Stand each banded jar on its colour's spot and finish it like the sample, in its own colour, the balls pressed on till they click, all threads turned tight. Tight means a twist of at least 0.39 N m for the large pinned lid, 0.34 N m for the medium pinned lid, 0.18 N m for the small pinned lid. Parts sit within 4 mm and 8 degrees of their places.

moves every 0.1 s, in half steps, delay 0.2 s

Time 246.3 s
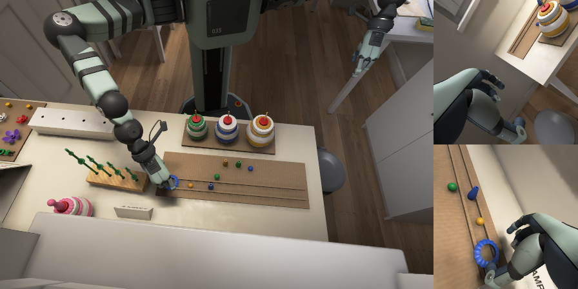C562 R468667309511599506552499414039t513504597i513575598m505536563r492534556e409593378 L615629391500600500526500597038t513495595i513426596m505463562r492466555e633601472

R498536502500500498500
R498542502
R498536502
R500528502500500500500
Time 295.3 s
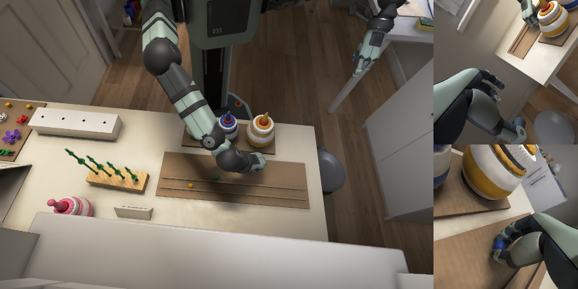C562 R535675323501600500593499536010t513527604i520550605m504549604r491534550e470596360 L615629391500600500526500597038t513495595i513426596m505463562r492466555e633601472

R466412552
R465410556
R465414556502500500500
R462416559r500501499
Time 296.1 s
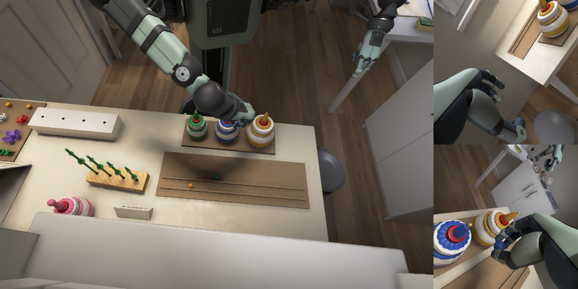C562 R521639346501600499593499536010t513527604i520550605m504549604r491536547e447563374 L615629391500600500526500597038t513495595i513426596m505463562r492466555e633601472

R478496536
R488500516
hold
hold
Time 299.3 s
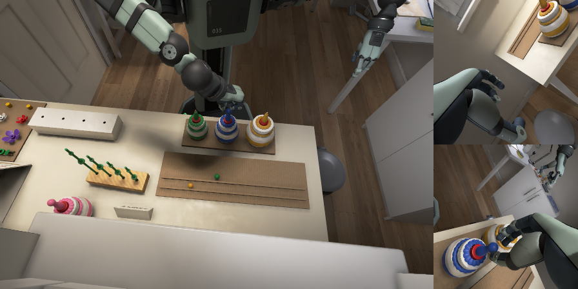C562 R514637356501600499593500536016t512524605i520553606m505554606r492534555e438558380 L615629391500600500526500597038t513495595i513426596m505463562r492466555e633601472

hold
Rt501505499i500496499m500497499
Rt502516494i499492497m499492496r500500498
R498500502t500501500i501500500m500500499r501500500
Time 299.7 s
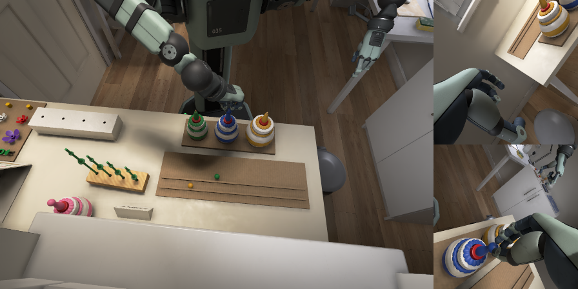C562 R514637356501600499593500536004t512530605i520547606m505547606r491534555e438558380 L615629391500600500526500597038t513495595i513426596m505463562r492466555e633601472

R498506502i500502501m500501501r500500501
R498512502r500500501
R498512502i500501500
R496516501m500502501
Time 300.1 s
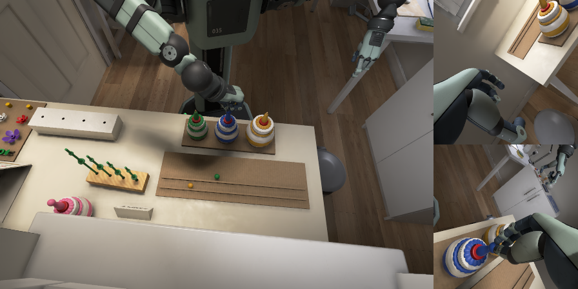C562 R515638356501600499593499536000t513534604i520546605m505545604r492534555e438559380 L615629391500600500526500597038t513495595i513426596m505463562r492466555e633601472

R494522501m500503502
R494524501t500498500m501504502
R494524501
Rm501504502
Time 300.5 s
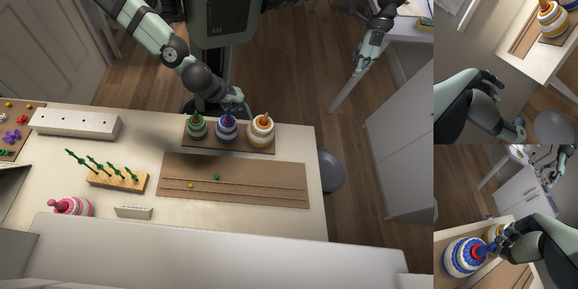C562 R515639356502600498593499536000t513533604i520547605m505545604r492534556e438559380 L615629391500600500526501597038t513495595i513426596m505463562r492466555e633601472

hold
Rt500503499i499497499m500500501
R493520503t500505499m500499500r500500498
R493510503
R493498503r500500498
R495488503t500502500i499499500m500501500
R496478499t500498500i500501500m500502500r500500501
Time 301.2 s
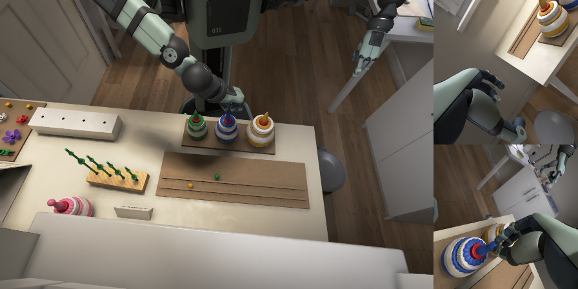C562 R515639356501600499593499536000t513534604i520547605m505545604r492534554e438559380 L615629391500600500526500597038t513495595i513426596m505463562r492466555e633601472

R492476482t500491501i500507501m500507501r500500502
R487484458500504500500t500487501i501510500m500510501
R484510435500508500500t499486501i500512500m500512501
R483536420500510500500
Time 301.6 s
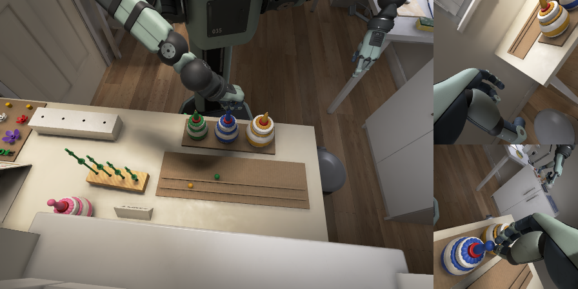C562 R514635354501600499593500536002t513533604i520548605m505548605r492534554e438558381 L615629391500600500526500597038t513495595i513426596m505463562r492466555e633601472

R481550418500512500500t500495500m500505500
R481556420498512500500
R482558424498512500500
R483562429500512500500
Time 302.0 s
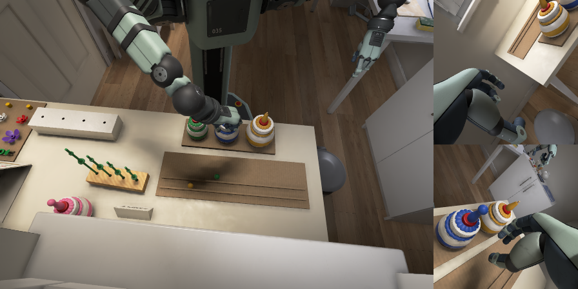C562 R511641337501600500596499529027t512520605i520559605m505559606r492534555e441564374 L615629391500600500526500597038t513495595i513426596m505463562r492466555e633601472

R486568435498512500500
R486570444498510500500
R490562463498508500500
R494548482
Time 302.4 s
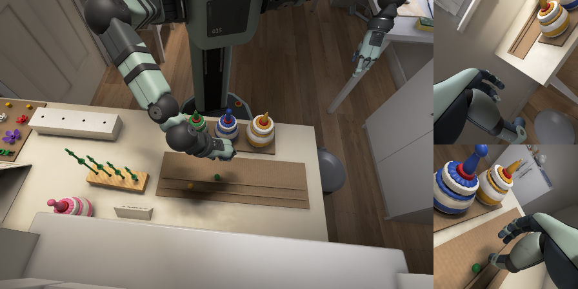C562 R508655321501600500598499520028t513519604i520560605m505560605r492534555e446576366 L615629391500600500526500597038t513495595i513426596m505463562r492466555e633601472

R495526493
hold
hold
hold
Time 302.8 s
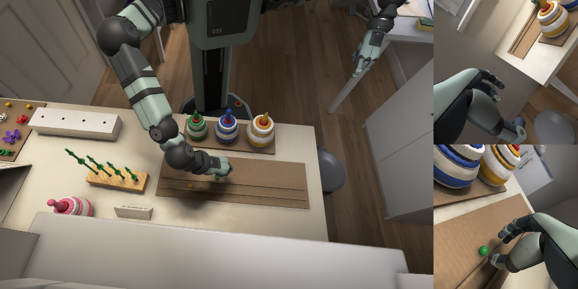C562 R506666315501600499599499517028t513519604i520560605m505560605r492534555e448585363 L615629391500600500526500597038t513495595i513426596m505463562r492466555e633602472

hold
R500518502
R502536502502502498500
R500544502
R500540502500500500500
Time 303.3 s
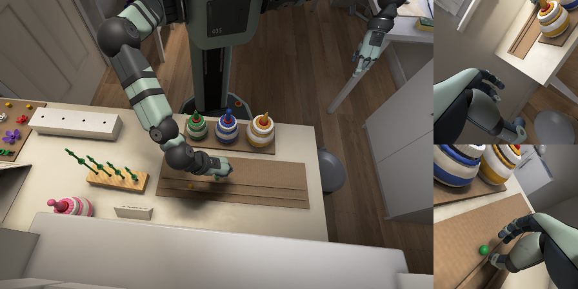C562 R507668315501600499599499516028t513519604i520560605m505560605r492534555e448586362 L615629391500600500526500597038t513495595i513426596m505463562r492466555e633601472

R500530502
R498518502
R498510502
hold
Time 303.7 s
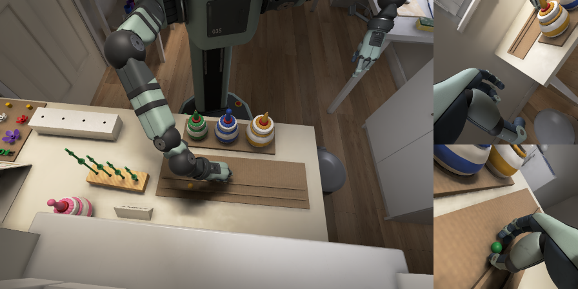C562 R507677315501600500599499516028t513519604i520560605m505560605r492534555e450592360 L615629391500600500526500597038t513495595i513426596m505463562r492466555e633601472

R497504503
Rt500502500i500499500m500498500
Rt500505500i500496500m500495500
hold
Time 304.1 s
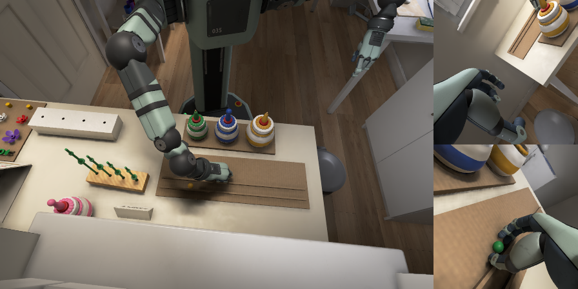C562 R507677315501600500599499516028t513519604i520560605m505560605r492534555e450592360 L615629391500600500526500597038t513495595i513426596m505463562r492466555e633601472

Ri500496500m500495500
Rt500505500i500496500m500495500
Rt500506500i500496500m500495500
Ri500495500m500495500
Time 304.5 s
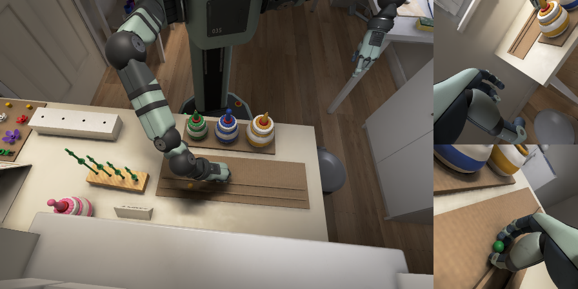C562 R507677315501600500599499516022t513520605i520556605m505555605r492534555e450592360 L615629391500600500526500597038t513495595i513426596m505463562r492466555e633601472

Rt500507499i500495500m500495500
Rt500507499i500495500m500495500
Rt500502500i500498500
Rt500507498i500498499m500498498
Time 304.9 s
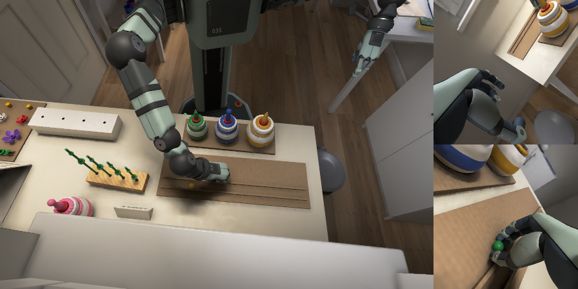C562 R507677315501600500599499516014t513524605i520551605m505549606r492534555e450592360 L615629391500600500526500597038t513495595i513426596m505463562r492466555e633601472

Rt501511497i499497499m500497498r500500498
Rt501515496i499495498m500496497
Rr500500497
Ri499494498m499495498
